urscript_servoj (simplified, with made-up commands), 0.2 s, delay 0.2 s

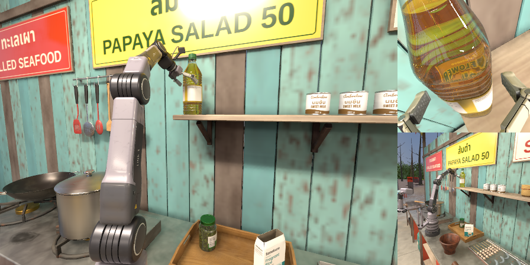R joints -63 10 50 -34 70 34, 303 355 760, 79 37 -50, 42 -91 0, 92. Camera 17 -415 630, 40 91 -11, 92 -40 0
servoj([-1.0930, 0.1718, 0.8649, -0.5978, 1.2280, 0.5900])
rq_move(1)

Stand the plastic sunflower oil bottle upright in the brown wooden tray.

servoj([-1.0585, 0.2938, 0.6772, -0.6005, 1.2899, 0.5614])
